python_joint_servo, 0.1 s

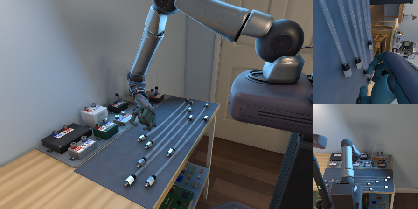R joints -7 68 -13 80 46 82 130, 476 123 58, 8 73 -68, -99 -1 -12, 17, tips 17 25 106, 17 69 108, 6 44 74, -10 40 66, -22 39 59. Torso joints 755. Base. Camera 85 650 451, 46 -79 -40, -87 -49 -3
arm.servo_j([-0.117, 1.194, -0.222, 1.401, 0.794, 1.430, 2.270])
arm.gripper.move(0.017)
arm.move_thumb(0.017, 0.025, 0.106)
arm.move_index(0.017, 0.069, 0.108)
arm.move_middle(0.006, 0.044, 0.074)
arm.move_ring(-0.010, 0.040, 0.066)
arm.move_little(-0.022, 0.039, 0.059)
torso.move(0.755)
base.move(0.000, 0.000, 0.000)

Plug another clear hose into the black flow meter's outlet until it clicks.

arm.servo_j([-0.112, 1.211, -0.219, 1.385, 0.797, 1.446, 2.283])
arm.move_thumb(0.017, 0.024, 0.107)
arm.move_little(-0.021, 0.040, 0.059)
